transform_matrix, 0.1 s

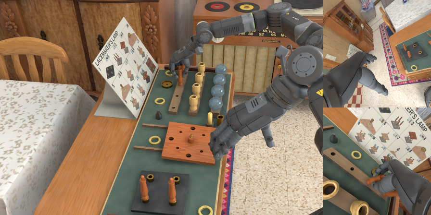R 455 -583 84, 0 0 -100, 99 -13 0, 13, tips 15 32 124, 24 60 125, 6 60 125, -9 40 59, -21 40 53. L 379 244 433, 0 0 -100, -100 0 0, 96, tips 15 12 123, 21 -106 124, 4 -106 125, -13 -107 122, -28 -104 102. Base. Camera 545 818 994, 0 -79 -61, -100 4 -6
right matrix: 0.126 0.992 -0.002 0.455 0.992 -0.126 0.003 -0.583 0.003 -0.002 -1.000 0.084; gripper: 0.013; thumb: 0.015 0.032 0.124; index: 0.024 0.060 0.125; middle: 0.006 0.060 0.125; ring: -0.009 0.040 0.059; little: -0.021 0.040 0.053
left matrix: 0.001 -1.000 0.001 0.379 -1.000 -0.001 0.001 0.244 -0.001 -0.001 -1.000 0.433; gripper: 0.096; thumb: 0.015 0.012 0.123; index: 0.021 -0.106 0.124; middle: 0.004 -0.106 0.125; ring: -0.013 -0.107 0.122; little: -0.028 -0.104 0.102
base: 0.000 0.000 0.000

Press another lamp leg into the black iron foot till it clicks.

right matrix: 0.126 0.992 -0.003 0.455 0.992 -0.126 0.003 -0.581 0.003 -0.003 -1.000 0.098; gripper: 0.000; thumb: 0.016 0.045 0.120; index: 0.023 0.055 0.123; middle: 0.006 0.053 0.122; ring: -0.010 0.040 0.057; little: -0.021 0.040 0.052
left matrix: 0.001 -1.000 0.000 0.379 -1.000 -0.001 0.000 0.244 0.000 0.000 -1.000 0.433
